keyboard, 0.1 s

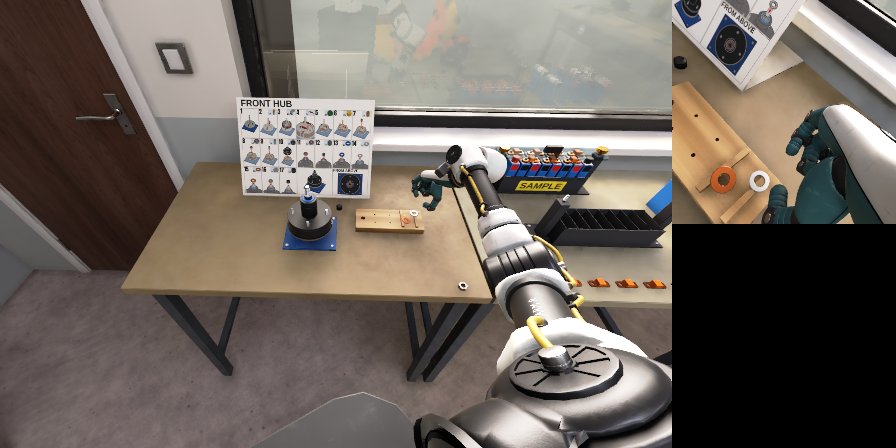R 249 588 640, -24 97 -9, -36 0 93, 19, tips 17 23 107, 17 71 108, 6 43 75, -10 40 66, -21 39 60. Base. Head -27 46. Camera 653, 0 73 68, 100 0 0

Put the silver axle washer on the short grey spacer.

> d1 f1
